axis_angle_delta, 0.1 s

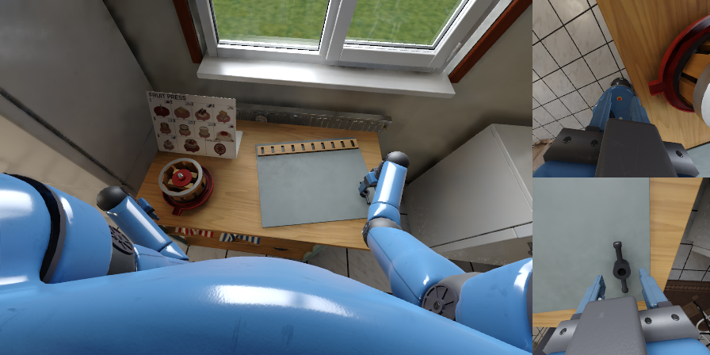R 545 -403 68, 0 0 -100, 25 -97 0, 62. L 268 484 125, -1 0 -100, 82 -57 -1, 36. Base. Camera 95 8 910, 47 6 -88, 12 -99 0

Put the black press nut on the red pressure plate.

right position: 0.0 0.1 0.0
left position: 0.0 0.0 0.0
base: 0.0 0.0 0.0
